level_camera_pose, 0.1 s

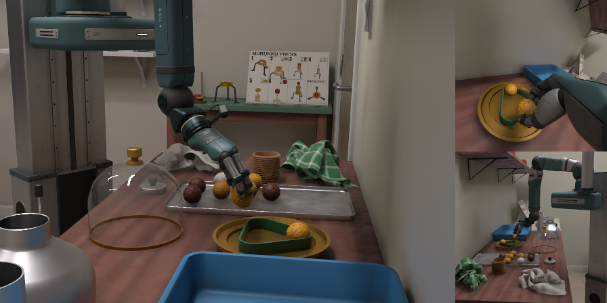R 30 311 1059, 42 90 -5, 31 -20 -93, 36, tips 15 22 125, 21 72 126, 4 73 126. Camera 419, 0 22 98, 100 -1 0
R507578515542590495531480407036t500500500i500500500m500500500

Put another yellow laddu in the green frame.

R510578501542590493527480406021t501508499i500496500m500496499
